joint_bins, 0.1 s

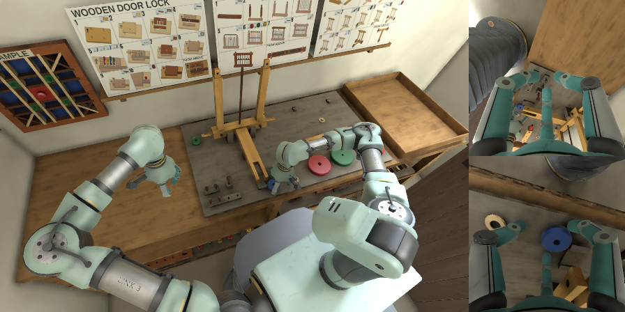R joints 72 47 -92 123 102 -101 44, 391 -200 844, 0 0 -100, 42 91 0, 75, tips 0 -46 147, 39 23 147, -40 23 147. L joints 109 46 -98 106 141 -113 -38, 474 233 1074, 0 0 -100, 71 71 0, 27, tips 0 22 146, 19 -11 146, -19 -11 146. Torso joints 382. Base. Camera 58 215 1780, 49 -28 -83, -47 -88 2

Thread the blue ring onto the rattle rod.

127 128 128 128 127 128 128 136 128 128 128 128 128 128 128 128 128 128 128 128 128 128 128 128 49 128 128 128 128 128 128 128 128 128 128 128 128 128
